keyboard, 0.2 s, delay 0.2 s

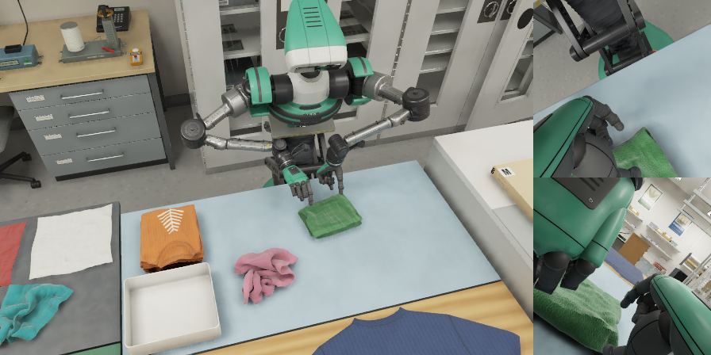R 138 1215 1078, 24 84 -48, 37 -54 -76, 35, tips 15 12 124, 15 81 125, 7 44 74, -10 40 66, -21 39 60. L 256 1216 1135, 22 87 -45, 39 -50 -78, 34, tips 14 -13 124, 15 -81 126, 7 -43 74, -10 -40 66, -21 -39 59. Base. Camera 2077, 0 71 70, 100 1 0

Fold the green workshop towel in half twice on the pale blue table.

R> r7 s1 i1 L> d1 r7 i1 j1
